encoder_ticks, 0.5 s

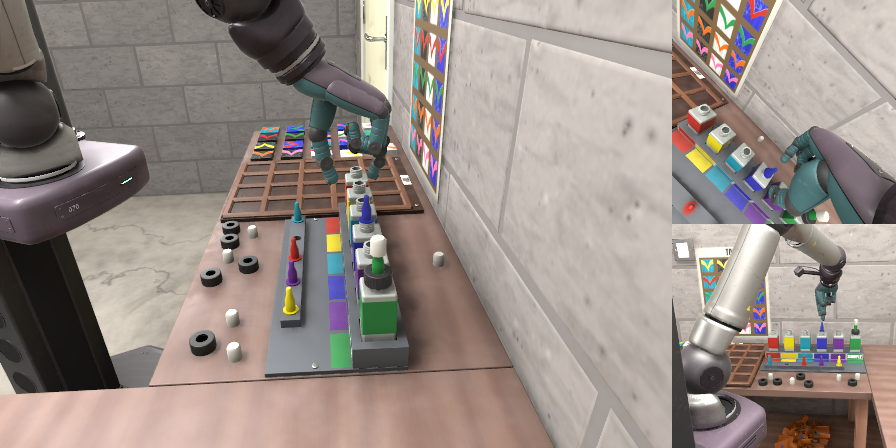R joints 29 31 26 84 17 41 -54, 633 -23 168, 1 -1 -100, 83 55 0, 22, tips 15 21 124, 15 71 126, 6 44 68, -10 41 61, -21 39 56. Torso joints 595. Base. Camera 797 -510 370, -32 82 -47, 94 34 -4
2381,2402,2342,2999,2246,2513,1432,22,15,21,124,15,71,126,6,44,68,-10,41,61,-21,39,56,595,0,0,2048

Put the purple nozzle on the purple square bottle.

2487,2371,2380,3226,2333,2317,1354,21,15,22,124,15,72,125,6,44,72,-10,40,65,-21,39,59,595,0,0,2048
